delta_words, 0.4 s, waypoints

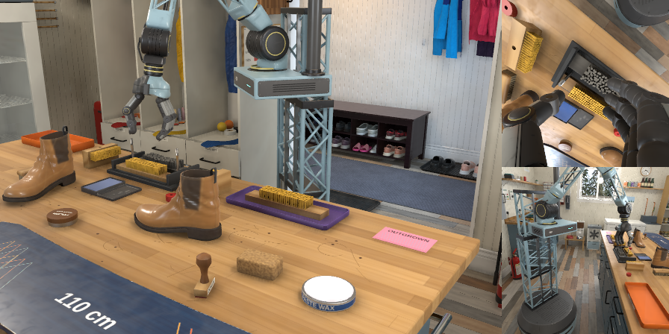R -333 389 1608, -15 99 -7, 98 14 -10, 72, tips 0 -49 176, 30 47 178, 0 46 178, -30 47 178. Base. Camera 530, 0 31 95, 100 1 0

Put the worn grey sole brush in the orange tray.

R right 35 down 25 near 14 tipaway 11 ccw 44 tipright 2 close 1t500500500i500500500m500500500r500500500 B500500500
